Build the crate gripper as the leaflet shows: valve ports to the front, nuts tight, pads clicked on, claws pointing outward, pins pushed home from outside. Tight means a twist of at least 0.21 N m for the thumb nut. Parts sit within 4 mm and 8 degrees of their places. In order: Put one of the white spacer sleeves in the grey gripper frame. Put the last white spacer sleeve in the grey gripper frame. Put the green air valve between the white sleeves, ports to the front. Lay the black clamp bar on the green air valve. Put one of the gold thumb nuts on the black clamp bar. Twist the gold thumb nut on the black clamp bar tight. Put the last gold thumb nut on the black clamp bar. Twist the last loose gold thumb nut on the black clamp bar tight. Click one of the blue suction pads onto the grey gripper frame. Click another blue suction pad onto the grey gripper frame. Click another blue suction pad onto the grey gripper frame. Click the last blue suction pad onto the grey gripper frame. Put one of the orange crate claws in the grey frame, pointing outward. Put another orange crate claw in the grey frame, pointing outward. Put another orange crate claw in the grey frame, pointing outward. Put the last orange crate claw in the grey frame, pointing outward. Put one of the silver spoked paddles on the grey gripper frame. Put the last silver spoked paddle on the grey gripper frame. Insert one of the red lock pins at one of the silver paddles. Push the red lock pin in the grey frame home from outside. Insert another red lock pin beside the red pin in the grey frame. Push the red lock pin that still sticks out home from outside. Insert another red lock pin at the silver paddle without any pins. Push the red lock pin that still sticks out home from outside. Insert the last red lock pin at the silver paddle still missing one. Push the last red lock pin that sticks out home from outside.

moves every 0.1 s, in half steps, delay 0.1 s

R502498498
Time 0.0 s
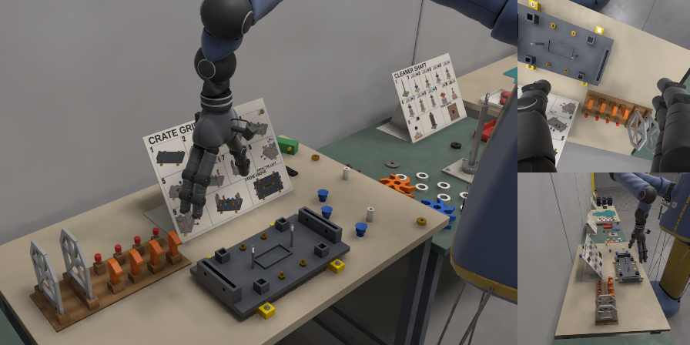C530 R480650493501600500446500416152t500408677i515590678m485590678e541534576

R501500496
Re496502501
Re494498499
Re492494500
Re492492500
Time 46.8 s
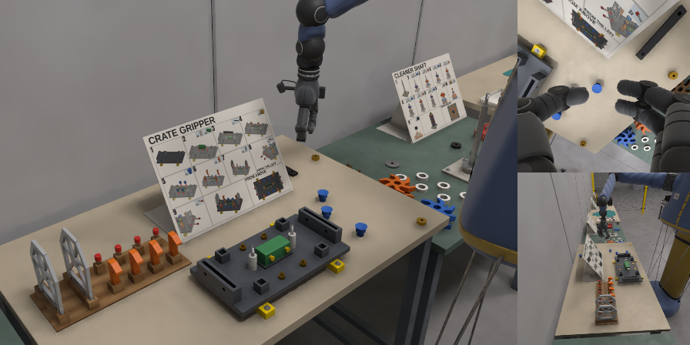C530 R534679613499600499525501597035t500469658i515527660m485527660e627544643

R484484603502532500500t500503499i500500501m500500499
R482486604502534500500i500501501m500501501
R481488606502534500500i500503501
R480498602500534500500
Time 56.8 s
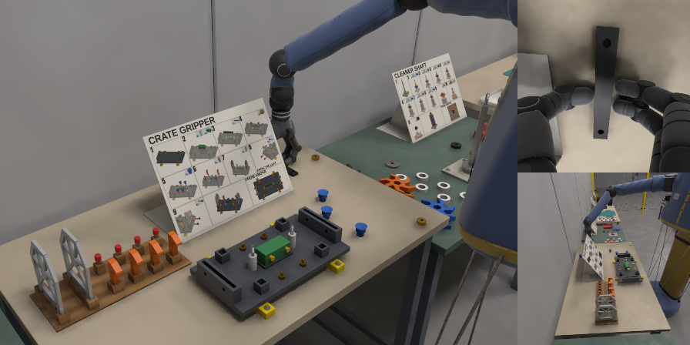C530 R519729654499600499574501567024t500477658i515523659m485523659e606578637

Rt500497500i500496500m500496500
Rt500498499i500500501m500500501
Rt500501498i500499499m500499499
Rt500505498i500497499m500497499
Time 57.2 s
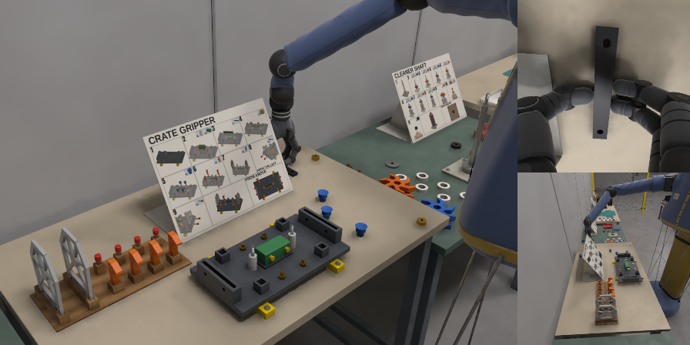C530 R518729654499600499574501567022t500476657i515521659m485521659e606578637

Rt500506498i500496498m500496498
Rt500506498i500495498m500495498
hold
R502502498
R502508498
hold
Rt500505499m500496500
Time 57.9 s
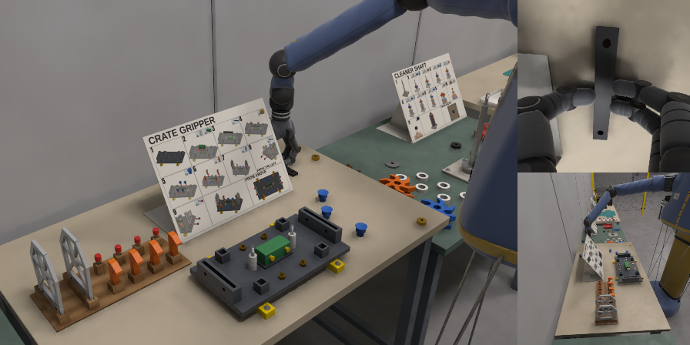C530 R518729654499600499574501567019t500478657i515520658m485519658e606578637

R502498498
R502488498
R502478498
R502466498t500506498i500495499m500495498e498482502
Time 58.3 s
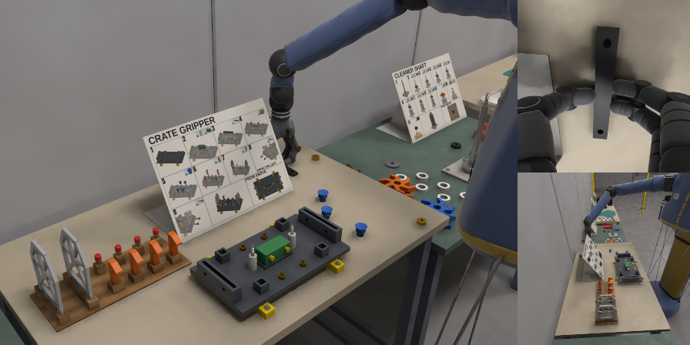C530 R518729654499600499574501567019t500478658i515520659m485519660e606578637

R501456496t500506498i500495499m500495498
R501454496
R501468496t500507497m500494498
R502486498t500507496i500495498
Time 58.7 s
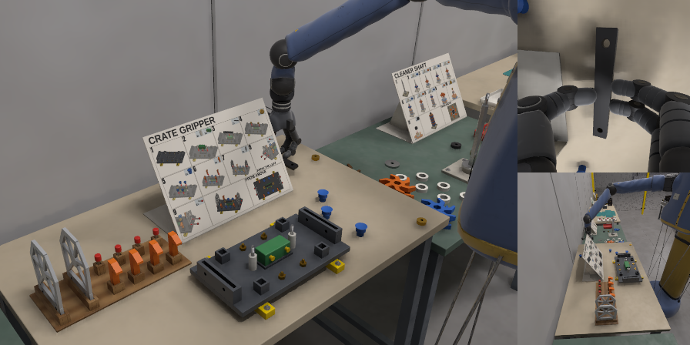C530 R518721654499600499574502567017t500479659i515519659m485519660e608572638

hold
hold
R502512498
R502528498
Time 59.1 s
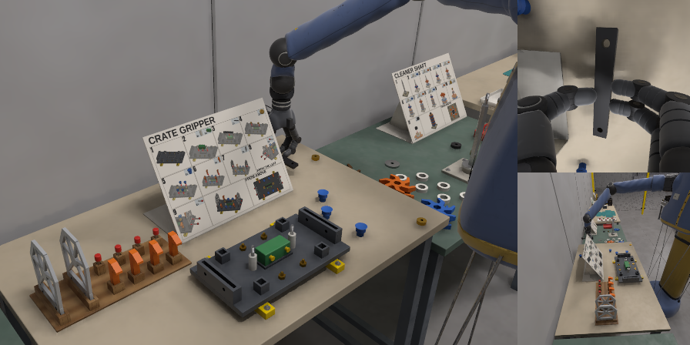C530 R518721654499600499574502567017t500479659i515519660m485519660e608571638

R502534498
R500530498
R499518496500500500500
hold
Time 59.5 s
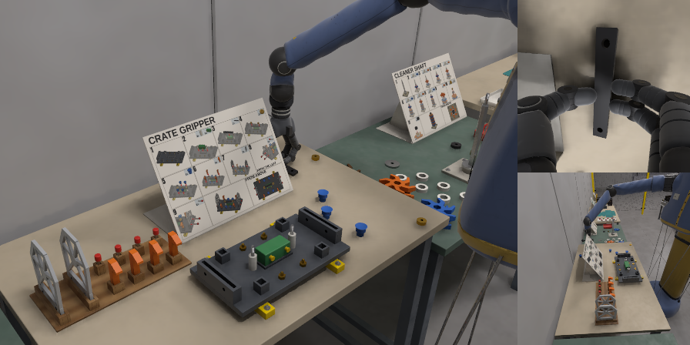C530 R518728654499600498574502567017t500479658i515519660m485519660e606576637

hold
Rt500505498i500496499m500495498
Rt500502499i500498499m500498499
Rt500499500i500501500m500501500
Rt500498500i500502500m500502500
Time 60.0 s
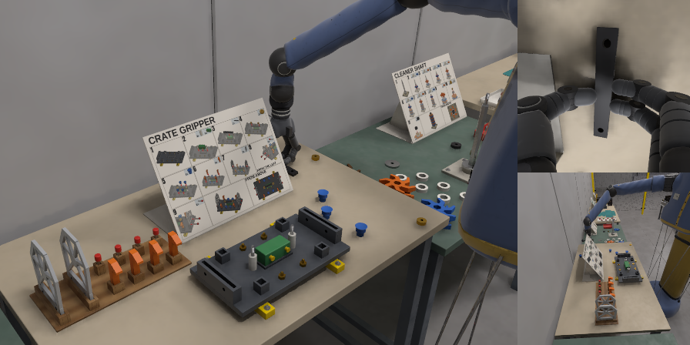C530 R518728654499600498574502567017t500479658i515519660m485519660e606576637

Rt500496500i500504500m500504500
Rt500495501i500504500m500504500
Rt500494501i500505500m500506500
Rm500504500
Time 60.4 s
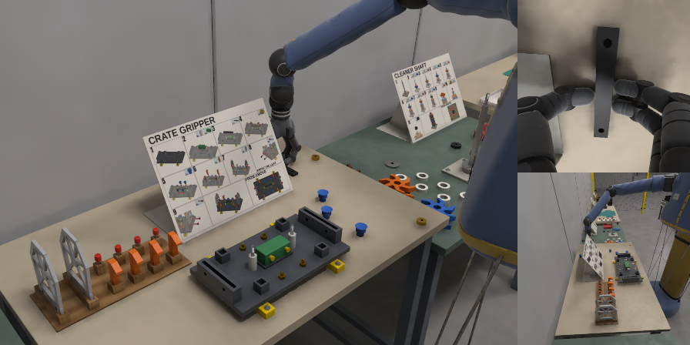C530 R518729654499600498574502567026t500475658i515523660m485523660e606577637

Rt500498500
R502496498
R502494498
R502482498
R500468498
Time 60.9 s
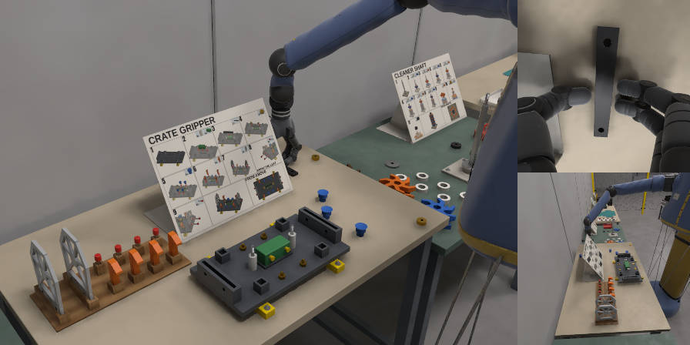C530 R519728654499600498574502567032t500472658i515526660m485527660e606576637

R500462498
R501462496502500500500
R501462496
R502466498
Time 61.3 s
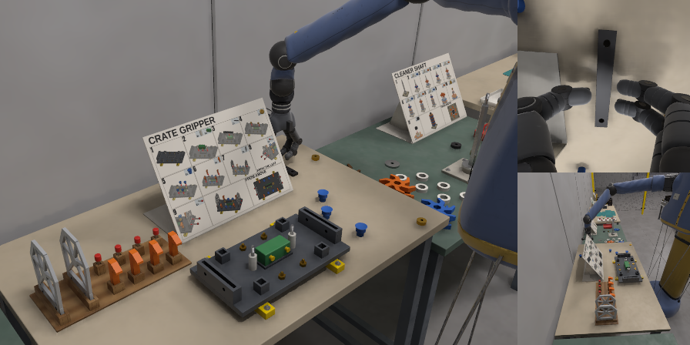C530 R518722654499600499574501567032t500472658i515526660m485527660e608572638

R502478498
hold
hold
hold
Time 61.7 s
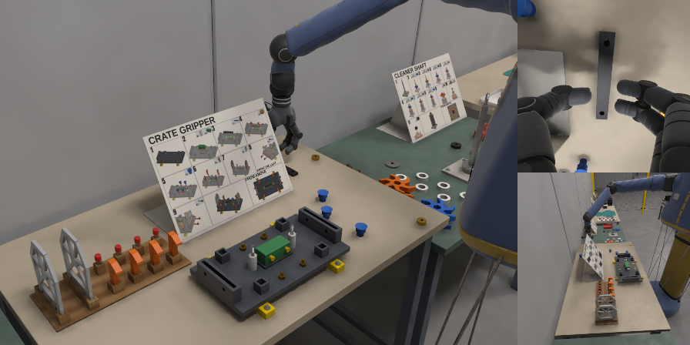C530 R518717654499600499574501567032t500472658i515526660m485527660e609570639

R502512498
R502528498
R502536498
R500534498
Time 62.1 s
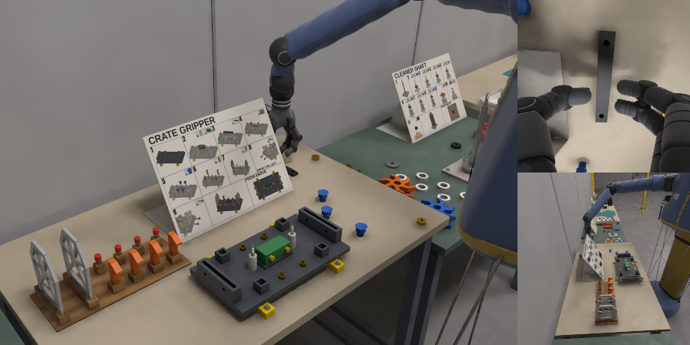C530 R519721654500600499574501567032t500472658i515526660m485527660e608572638

R500532498
R501528496
R503516495
R502502498500502502500
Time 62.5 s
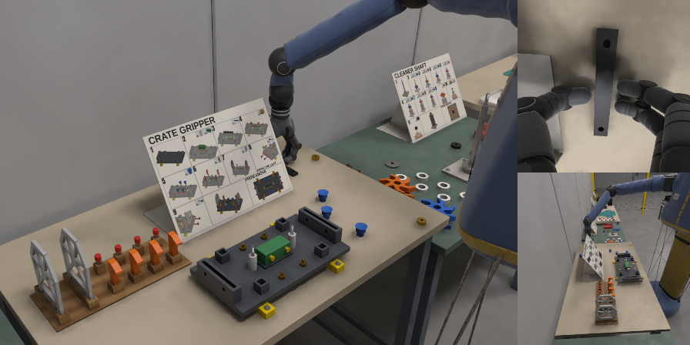C530 R519728654500600499574501567032t500472658i515526660m485527660e606577637

hold
hold
R499498496t500505500i500496500m500496500
Rt500506500i500495500m500495500
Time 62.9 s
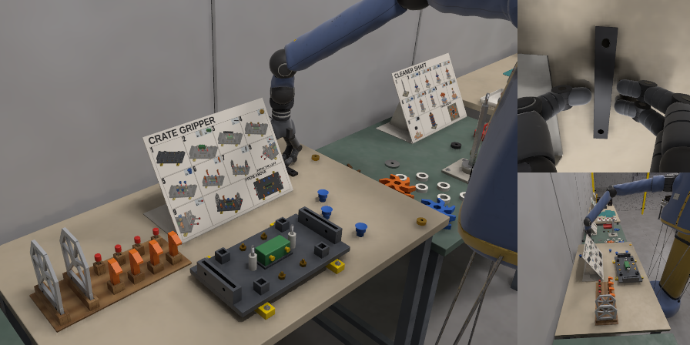C530 R519729654499600499575501566031t500472658i515526660m485526660e606577637

hold
Rt500503500i500495500m500496500
Rt500497500i500495500m500496500
Rt500498500i500499500m500499500
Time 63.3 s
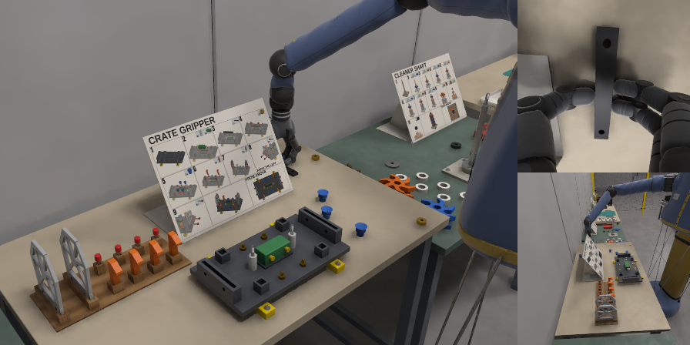C530 R518729654499600499575501566022t500477658i515522660m485522660e606577637

Rt500501498i500499499m500499499
Rt500506498i500499499m500498499
Rt500507497i500498498
Rt500507498i500496499m500496499
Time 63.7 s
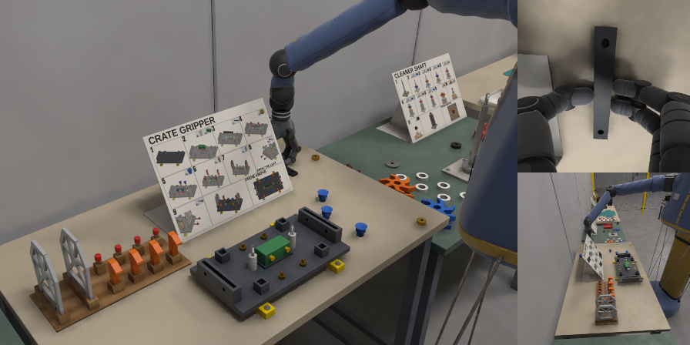C530 R518729654499600499575501566021t500477657i515520659m485520659e606577637

R502498498i500495498m500495498
R502502498
R502508498
Rm500495499
Ri500495499
